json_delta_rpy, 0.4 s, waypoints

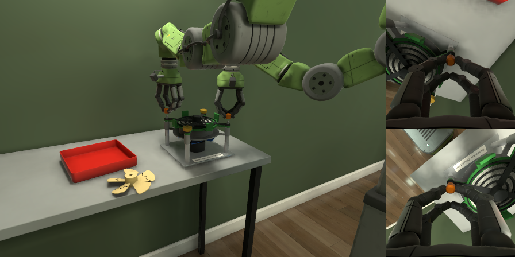R 454 -64 976, 0 0 -100, 60 80 0, 12, tips 18 -14 146, 18 14 146, -18 6 143, -18 -6 143. L 622 81 977, 0 0 -100, 95 31 0, 13, tips 19 14 147, 18 -15 147, -18 -8 145, -18 5 144. Base. Camera -171 519 1205, 78 -54 -32, -56 -83 2

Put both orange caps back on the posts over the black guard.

{"right": {"position": {"x": 0.2, "y": -0.5, "z": -6.3}, "grip": 0.00, "thumb": {"thumb_x": 0.0, "thumb_y": 13.5, "thumb_z": -5.8}, "index": {"index_x": 0.0, "index_y": -19.1, "index_z": -8.0}, "middle": {"middle_x": 0.0, "middle_y": -9.3, "middle_z": -4.7}, "ring": {"ring_x": 0.0, "ring_y": 9.3, "ring_z": -4.7}}, "left": {"position": {"x": 0.6, "y": -0.7, "z": -6.8}, "grip": 0.00, "thumb": {"thumb_x": 0.0, "thumb_y": -7.1, "thumb_z": -2.9}, "index": {"index_x": 0.0, "index_y": 10.0, "index_z": -3.9}, "middle": {"middle_x": 0.0, "middle_y": 3.7, "middle_z": -1.5}, "ring": {"ring_x": 0.0, "ring_y": -3.2, "ring_z": -1.5}}}
